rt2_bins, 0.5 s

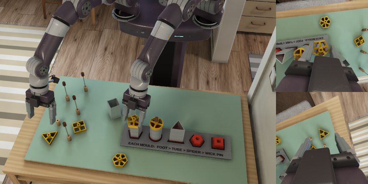R 622 -433 1010, 32 -5 -95, -16 -99 0, 85. L 580 -75 1009, 31 -10 -94, -30 -95 0, 57. Base. Camera 1287 50 2018, -64 -10 -76, -15 99 0

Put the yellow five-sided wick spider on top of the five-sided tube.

0 129 122 70 127 129 126 25 126 124 122 129 128 127 128 128 128 128
